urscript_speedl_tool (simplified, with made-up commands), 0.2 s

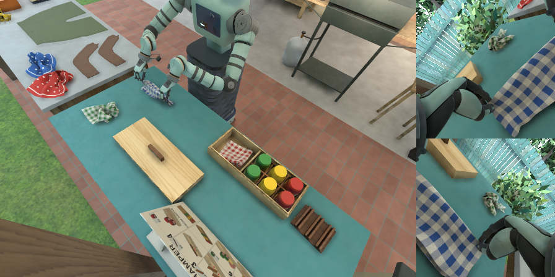R -341 798 942, 0 100 1, -67 1 -74, 0, tips 13 35 102, 17 47 104, 3 48 104. L -180 798 794, 0 100 0, 68 0 74, 0, tips 14 -35 103, 18 -47 104, 4 -48 105. Base. Camera 1646, 6 83 55, 100 -7 0

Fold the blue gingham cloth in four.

right: speedl(in_tool([-0.006, 0.007, -0.115, 0.00, 0.00, 0.00]), a=5)
right: rq_move(255)
right: set_thumb([0.000, 0.000, 0.000])
right: set_index([0.000, 0.000, 0.000])
right: set_middle([0.000, 0.000, 0.000])
left: speedl(in_tool([-0.004, -0.007, -0.114, 0.00, 0.00, 0.00]), a=5)
left: rq_move(253)
left: set_thumb([0.000, 0.000, 0.000])
left: set_index([0.000, 0.000, 0.000])
left: set_middle([0.000, 0.000, 0.000])
set_base([0.000, 0.000, 0.00])
